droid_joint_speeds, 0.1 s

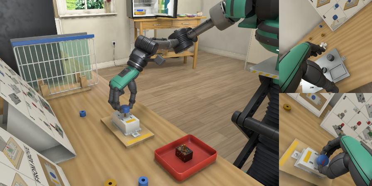R joints 31 51 -29 104 37 -68 34, 547 -289 89, -1 1 -100, 100 -5 -1, 24, tips 15 24 124, 24 63 125, 6 62 126, -10 43 56, -22 42 50. L joints 22 26 0 131 25 -106 18, 456 247 210, 0 0 -100, -100 0 0, 96, tips 15 12 123, 21 -106 124, 4 -106 125, -13 -107 122, -28 -104 102. Torso joints 253. Base. Camera 849 259 420, -51 -76 -41, -83 56 -2

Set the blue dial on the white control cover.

[0.04, 0.02, -0.05, -0.06, 0.12, 0.09, -0.30, 0.91, 0.000, 0.000, 0.000, 0.000, 0.000, 0.000, 0.000, 0.000, 0.000, 0.000, 0.000, 0.000, 0.000, 0.000, 0.000, 0.00, 0.00, 0.00, 0.00, 0.00, 0.00, 0.00, 0.00, 0.000, 0.000, 0.000, 0.000, 0.000, 0.000, 0.000, 0.000, 0.000, 0.000, 0.000, 0.000, 0.000, 0.000, 0.000, 0.000, 0.000, 0.000, 0.00]
